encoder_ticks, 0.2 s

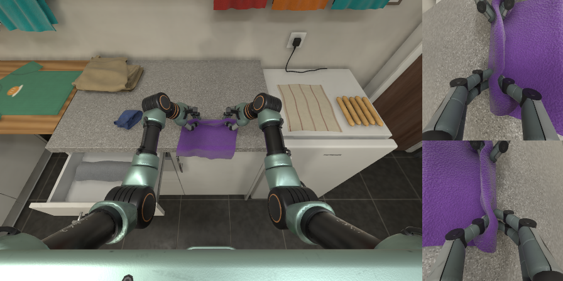R joints 27 -7 73 22 -74 -6, 652 -70 197, 39 47 -79, 90 0 45, 4, tips 0 -11 146, 12 9 147, -12 11 147. L joints 27 -8 72 21 -74 -6, 653 65 198, 39 -48 -79, -90 0 -45, 5, tips 0 13 146, 12 -7 147, -12 -10 147. Torso joints 840. Base. Head 0 56. Camera 126 0 829, 55 0 -83, 0 -100 0
2356,1964,2873,2294,1206,1979,4,0,-11,146,12,9,147,-12,11,147,2360,1958,2866,2291,1207,1976,5,0,13,146,12,-7,147,-12,-10,147,840,0,0,2048,2048,2687

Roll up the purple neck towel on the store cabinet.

2356,1964,2874,2294,1205,1979,0,0,1,141,12,-2,143,-12,1,143,2360,1958,2867,2291,1206,1976,0,0,2,141,12,4,143,-12,-2,144,840,0,0,2048,2048,2687
